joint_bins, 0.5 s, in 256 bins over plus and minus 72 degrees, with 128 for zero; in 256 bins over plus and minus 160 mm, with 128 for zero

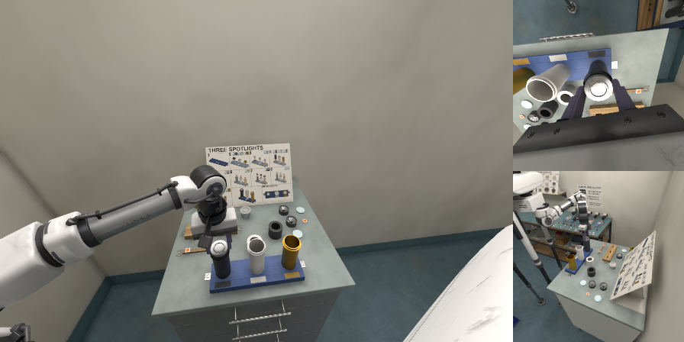R joints -51 104 76 130 -110 -92 113, 574 -102 1046, 0 0 -100, 25 97 0, 48. Torso joints 671. Base. Camera 249 -44 1486, 75 -42 -51, -49 -87 0

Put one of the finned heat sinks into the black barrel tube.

128 127 129 128 129 128 128 146 128 128 128 128
